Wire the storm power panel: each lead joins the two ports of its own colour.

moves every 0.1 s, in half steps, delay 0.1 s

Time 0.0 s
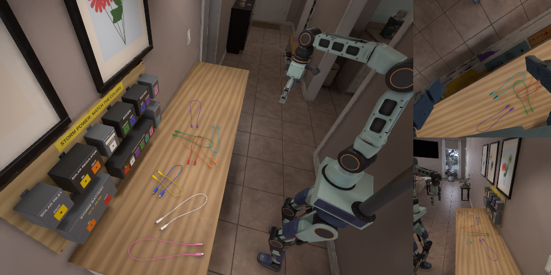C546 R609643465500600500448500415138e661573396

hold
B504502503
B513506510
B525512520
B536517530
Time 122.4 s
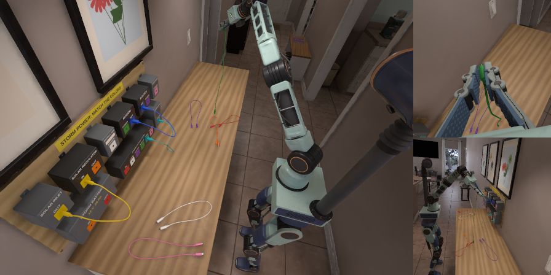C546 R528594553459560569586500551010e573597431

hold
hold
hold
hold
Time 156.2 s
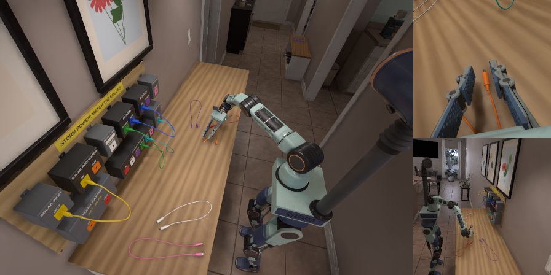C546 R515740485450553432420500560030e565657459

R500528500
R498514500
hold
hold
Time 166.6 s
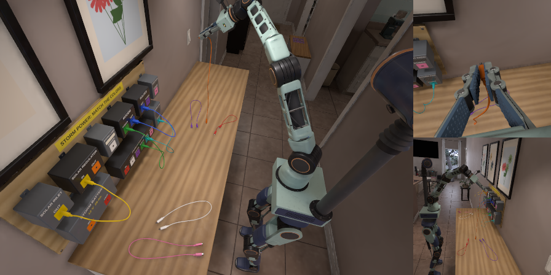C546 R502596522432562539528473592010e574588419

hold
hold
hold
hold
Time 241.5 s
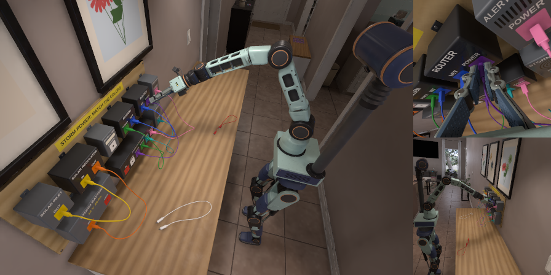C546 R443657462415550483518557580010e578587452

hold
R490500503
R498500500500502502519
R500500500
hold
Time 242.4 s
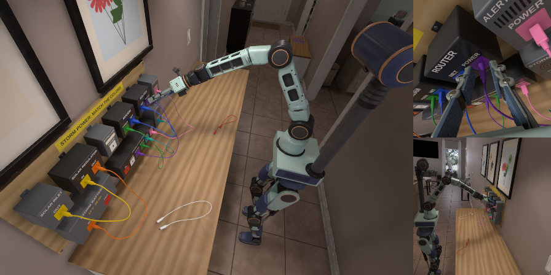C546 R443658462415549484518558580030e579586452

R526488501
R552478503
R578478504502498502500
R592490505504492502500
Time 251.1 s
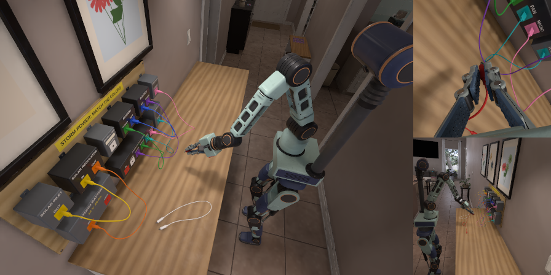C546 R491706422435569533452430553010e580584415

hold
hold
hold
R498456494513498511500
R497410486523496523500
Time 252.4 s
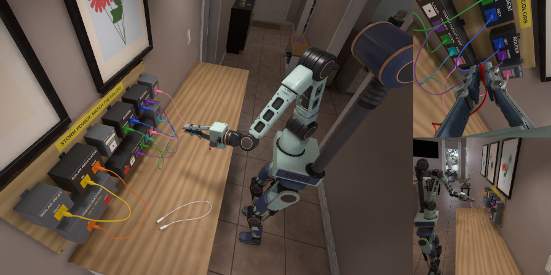C546 R490656415412517545486401509010e598577414

R498438492517496517500
hold
hold
hold
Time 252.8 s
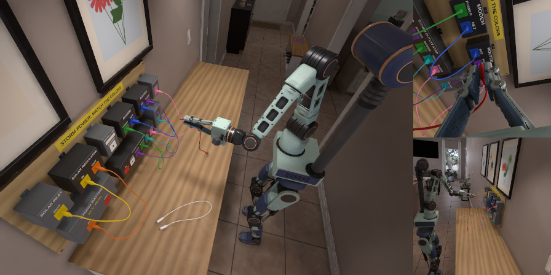C546 R489648414410507544493400501010e599577415

hold
hold
hold
hold
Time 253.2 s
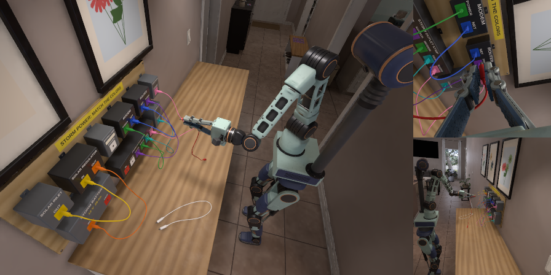C546 R489648414410507544493400501010e599577414

hold
hold
hold
R502540500494506494500
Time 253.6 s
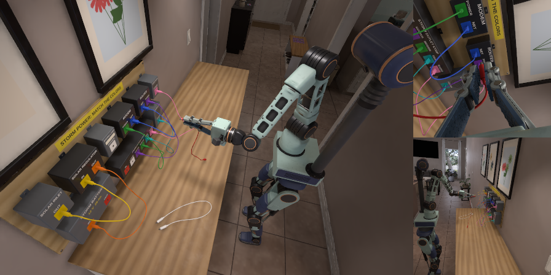C546 R489648414410507544493400501010e599577414

R502580502487512489500
R500596500485514487500
R502596502485514485500
R506594504485512485500
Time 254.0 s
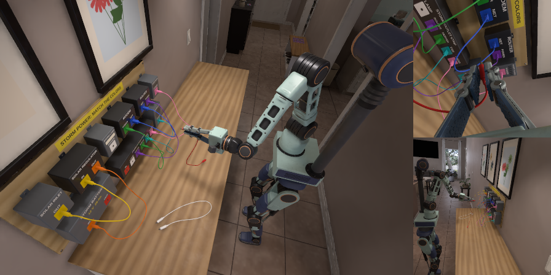C546 R490665414416518551486402511010e591580410

R504592504485512487500
R504594504483514487500
R504588502485514487500
R502552502492506492500
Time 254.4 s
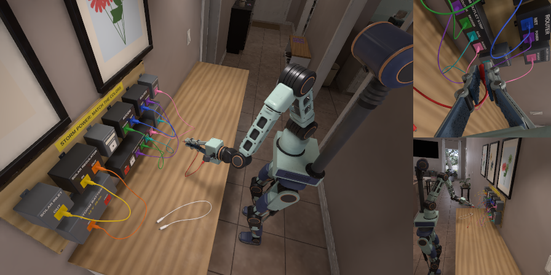C546 R491688415425534557477406526010e578589403

R502516500496502496500
R502500502498500498500
R500498500
hold
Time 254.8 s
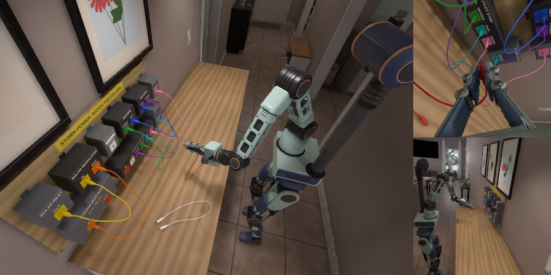C546 R491690415426536556476407528010e578589403

hold
B500502500
B500505500
B500509500
B500513500
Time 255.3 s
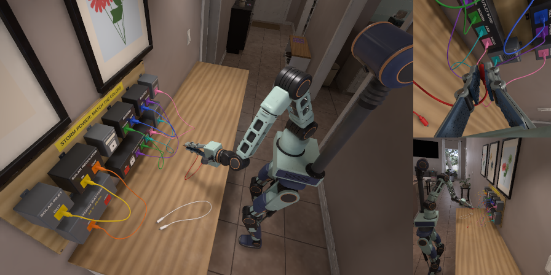C546 R491690414426536556476407528010e577589401

B500516500
B500519501
B500522501
B500525500
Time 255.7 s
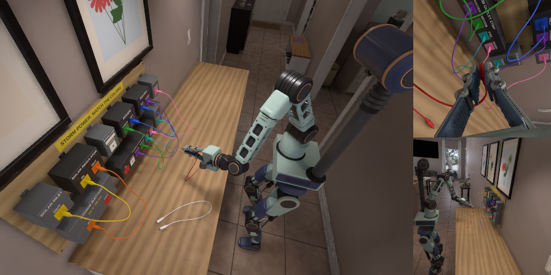C546 R489690408426536556476407528010e576589395

B500528500
B500530501
B500531501
B500533500
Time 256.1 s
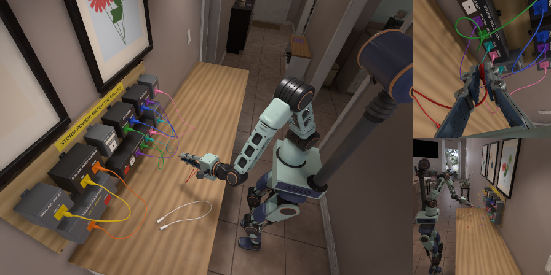C546 R486690394425536556476407527010e572589380

B500535500
B500536501
B500537501
B500538500
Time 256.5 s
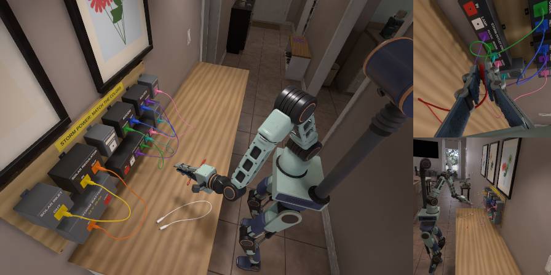C546 R482690378425536556476407527010e568589364

B500539500
B500537501
B500537501
B500536501
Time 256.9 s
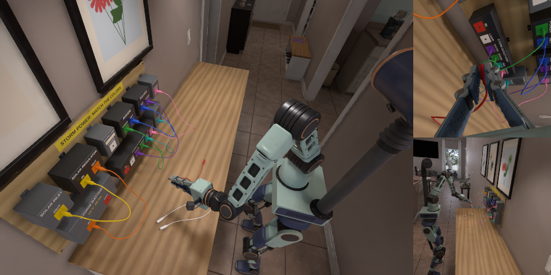C546 R478690362425536556476407527010e564589348

B500536500
B500534500
B500533501
B500530501
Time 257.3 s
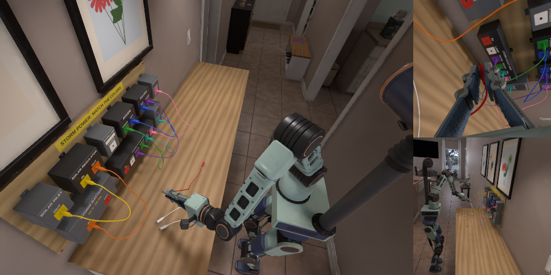C546 R474690346425536556476407527010e560589333

B500527500
B500524500
B500522500
B500519501
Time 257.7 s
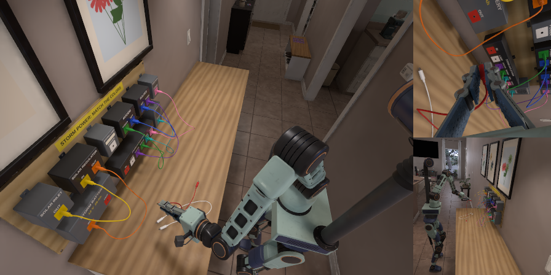C546 R471690335425536556476407527010e558589322

B500516501
B500512500
B500509500
B500505500
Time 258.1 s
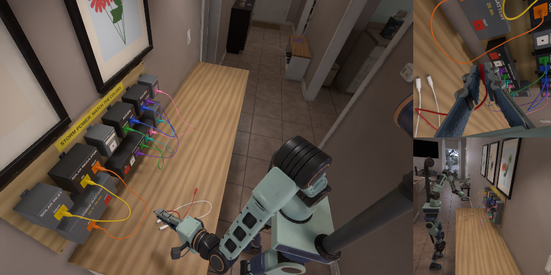C546 R470690328425536556476407527010e556589316

hold
hold
hold
hold
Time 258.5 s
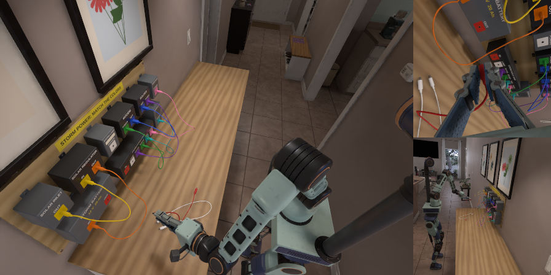C546 R470690327425536556476407527010e556589316

R494504502500502502500
R467526514497510516500
R435550523495518528500
R421558526495520530500
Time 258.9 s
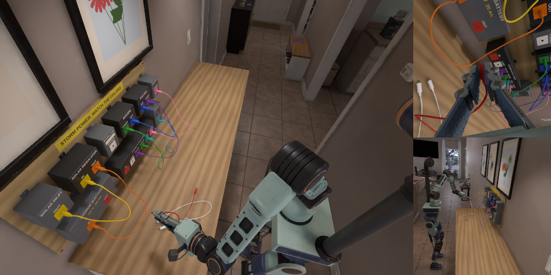C546 R467692329425533558482406529010e552593314

R421552530495518528500
R427540529497512522500
R429530529499508514500
R429520527
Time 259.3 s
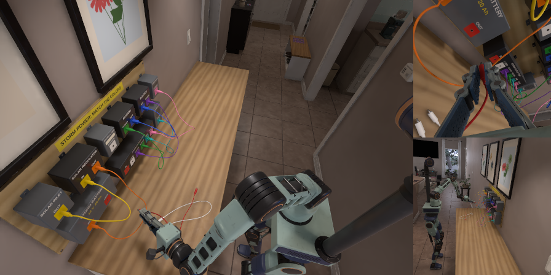C546 R448704335429519568506406533010e533617307

R431514527498500502500
R431510525
R433510527
R431512527
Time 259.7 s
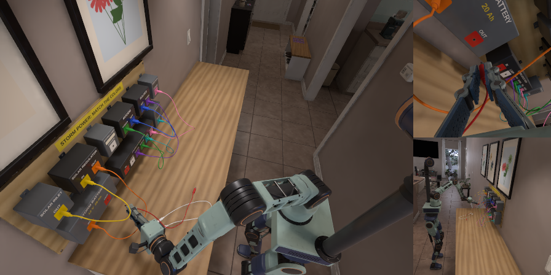C546 R432708341430518569509406533010e527625311

R437510525
R461504514
hold
hold
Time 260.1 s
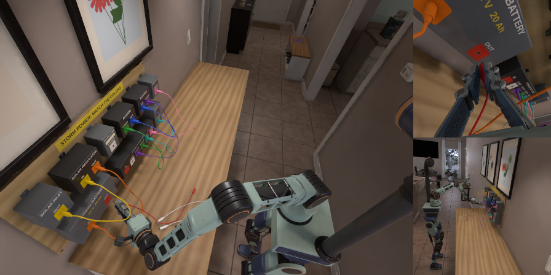C546 R421709346430518569509406533010e524630314

hold
hold
hold
hold
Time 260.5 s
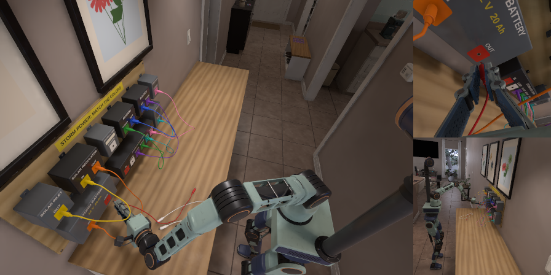C546 R422709345430518569508406533010e524629314

R502502500
hold
hold
hold
R484502505
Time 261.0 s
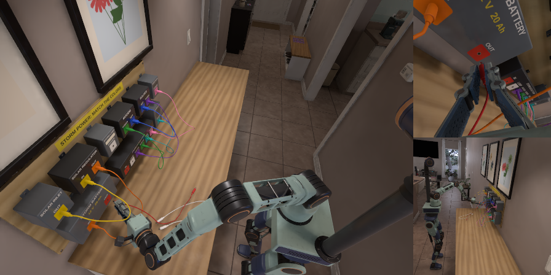C546 R422709345430518569508406533010e524629314

R468502509
R472504509500498500500
R484500505
R488498503
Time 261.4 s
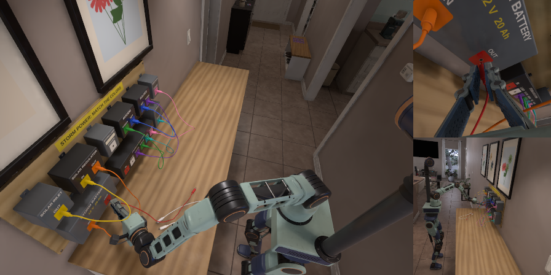C546 R417710347429518568508406533010e522632315

R488500503
R488502503
R486500503
R482500505
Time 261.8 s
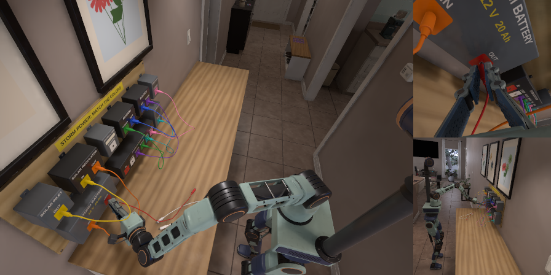C546 R415710347430518569508406533010e521634315

R478500507
R476500507
R472500507
hold
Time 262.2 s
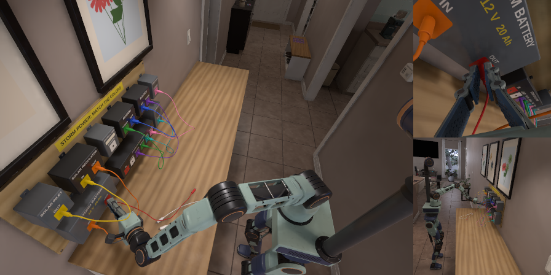C546 R413710347430518569508406533010e521635316

hold
R490500502
R498500500500496502519
hold
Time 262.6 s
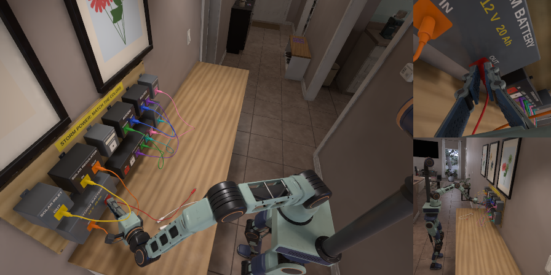C546 R413710347430518569509406533013e521635316

R500500500
hold
R504500496
R521496481
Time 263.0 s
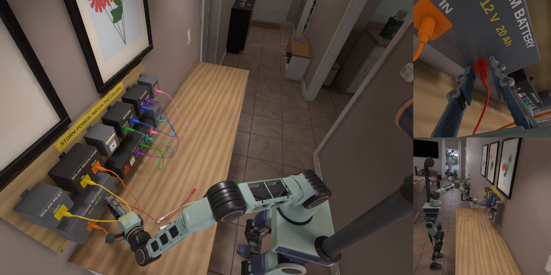C546 R413710347429518568509406533030e521634316

R545490466
R572488461
R593492466
R603492465
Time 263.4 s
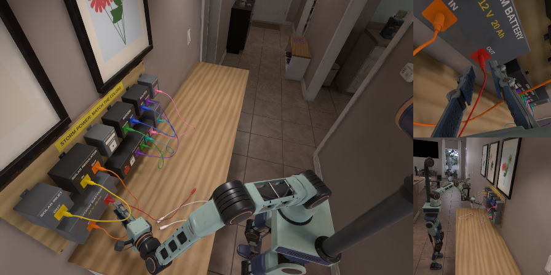C546 R425708340429518568508406534030e525628312

R605492467500504500520
R599496478496508502500e533466472
R586500494490516508500
R573510515483528515500
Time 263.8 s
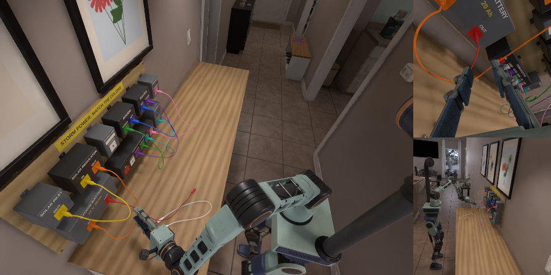C546 R450707335431519570513408537048e534617306

R559518531475536521500
R550524544469544527500
R544524552469548529500
R542524552471550529500
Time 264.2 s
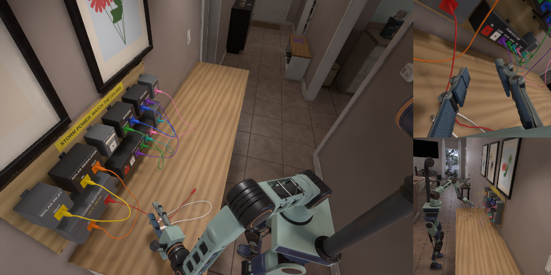C546 R461711343451524584542422547050e532619308

R542524550471550531500
R540524550473550533500
R538522548475552533500
R536522544479550531500
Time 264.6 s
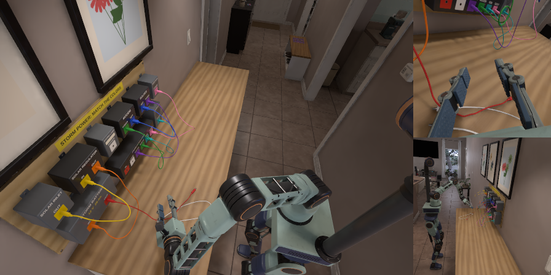C546 R469716353475532591572443540050e529620312

R538522544481552531500
R538520544483552531500
R536520542485554531500
R534520541487554531500
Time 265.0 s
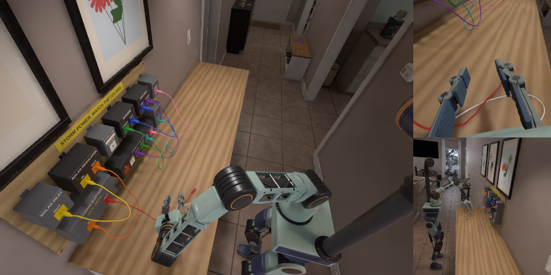C546 R479721364507544590595470507050e524623321

R534520539489554529500
R534518541489554529500
R534518541491554526500
R534520541493554526500
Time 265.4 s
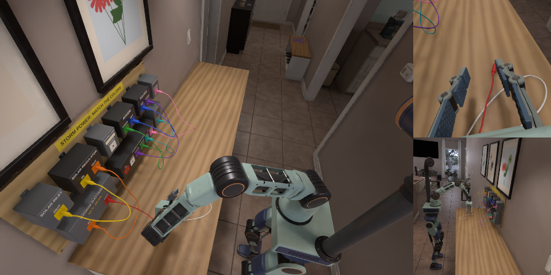C546 R486725372531555578594491468050e522623331

R534522541493550522500
R536526544495532514500
R534528549498514508500
R521518531
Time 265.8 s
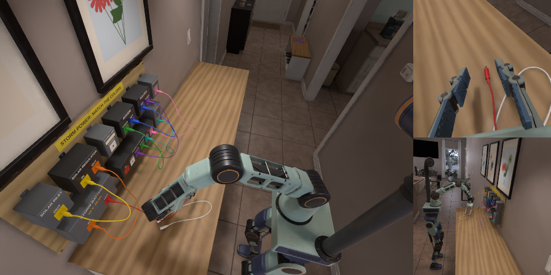C546 R494731382543561566584500445050e521623340

hold
hold
hold
hold
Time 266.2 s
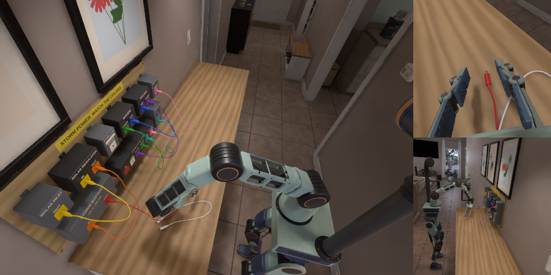C546 R494732383543562566584501445050e521623341

R504524504500500498480
R506548506
R504552506
R502546502
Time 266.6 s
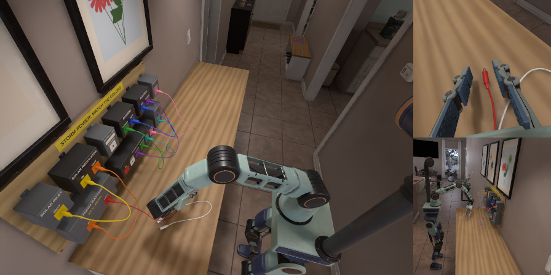C546 R495740384544561566583500445029e518628341

R502534500
R500524500
R498512500498500502500
hold
